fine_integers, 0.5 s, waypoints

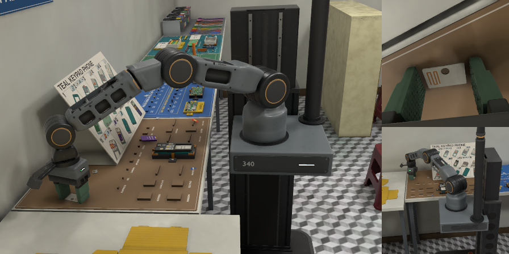R 396 -514 12, 0 0 -100, -24 -97 0, 53. Base. Camera 1191 -41 580, -90 -16 -41, -15 99 -6
39635,-51392,1200,-31182,3821,0,5274,0,0,0

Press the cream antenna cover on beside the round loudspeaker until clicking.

39599,-51327,2488,-31207,3824,21,4074,-1,0,2
